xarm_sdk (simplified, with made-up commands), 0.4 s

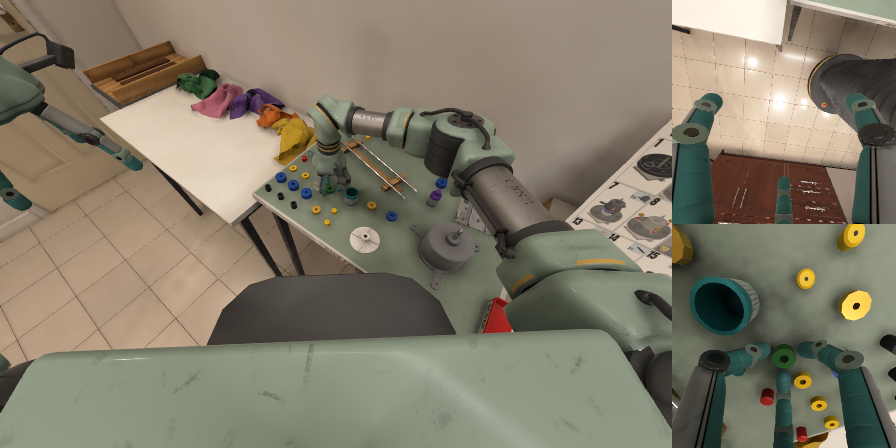R 572 -1 20, 0 0 -100, 17 98 0, 37, tips 0 -27 147, 23 13 147, -23 13 147. L 374 389 312, 0 0 -100, 0 -100 0, 142, tips 0 82 147, 71 -41 147, -71 -41 147. Base. Camera 96 0 557, 53 -2 -85, -4 -100 0
right.set_servo_cartesian([572.0, -0.9, 19.7, -179.9, -0.1, 170.0])
right.set_gripper_position(219)
right.move_thumb(0.0, -26.5, 146.6)
right.move_index(22.6, 13.3, 146.5)
right.move_middle(-22.8, 12.7, 146.6)
left.set_servo_cartesian([374.1, 388.6, 311.9, 179.9, 0.1, 0.0])
left.set_gripper_position(850)
left.move_thumb(0.0, 82.0, 146.6)
left.move_index(71.1, -41.0, 146.5)
left.move_middle(-71.1, -41.0, 146.5)
base.move(0.0, 0.0, 0.0)

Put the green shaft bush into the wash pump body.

right.set_servo_cartesian([571.9, -0.6, 16.8, -180.0, -0.1, 170.0])
right.set_gripper_position(182)
right.move_thumb(0.0, -21.5, 146.6)
right.move_index(18.6, 10.3, 146.5)
right.move_middle(-18.8, 10.7, 146.6)
base.move(0.0, 0.2, 0.0)
